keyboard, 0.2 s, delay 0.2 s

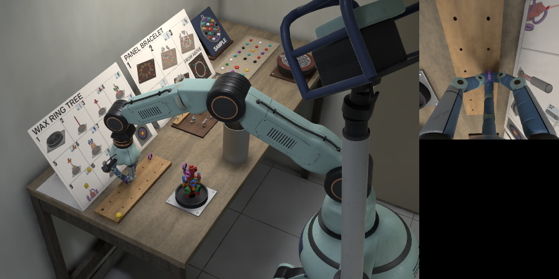R -251 1147 1149, -1 100 2, -51 -2 86, 3, tips 0 -8 146, 8 5 146, -9 5 146. Base. Camera 1186, 1 65 76, 100 -1 0

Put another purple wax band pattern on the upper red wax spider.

> d1 r12 x2
